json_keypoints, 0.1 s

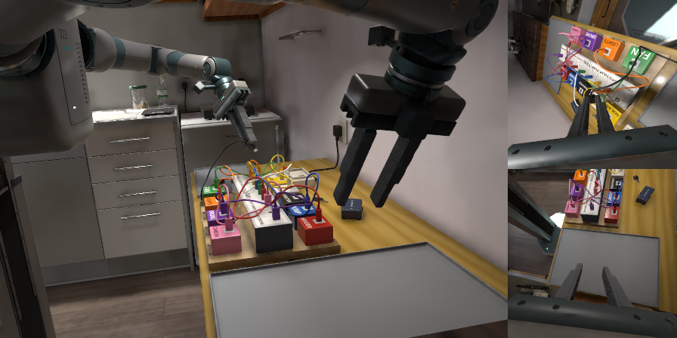R 561 -374 210, -18 39 -90, 98 4 -18, 46. L 502 208 182, 23 -61 -76, -48 61 -63, 14. Base. Camera 334 -862 400, 16 95 -26, 98 -18 -6
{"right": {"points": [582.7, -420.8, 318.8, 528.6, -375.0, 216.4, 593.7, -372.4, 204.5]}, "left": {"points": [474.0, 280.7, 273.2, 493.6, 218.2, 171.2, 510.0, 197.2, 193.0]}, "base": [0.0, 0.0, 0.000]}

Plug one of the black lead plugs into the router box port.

{"right": {"points": [582.6, -420.9, 318.9, 528.5, -375.1, 216.6, 593.6, -372.5, 204.7]}, "left": {"points": [515.4, 231.0, 281.6, 528.9, 159.3, 185.8, 543.2, 150.5, 196.5]}, "base": [0.0, -0.1, 0.000]}
